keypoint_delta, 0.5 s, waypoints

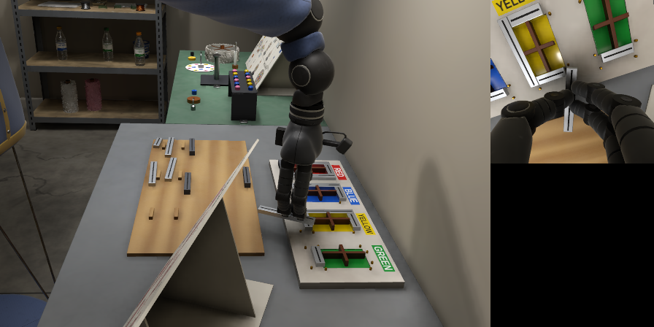R 117 492 839, -2 100 0, -33 0 -94, 0, tips 0 -9 176, 15 8 178, -15 7 178. Base. Camera 561, 2 43 90, 100 -4 0

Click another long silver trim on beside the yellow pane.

R586507496497499502510500500t500514494i500489496m500488495 B500500500
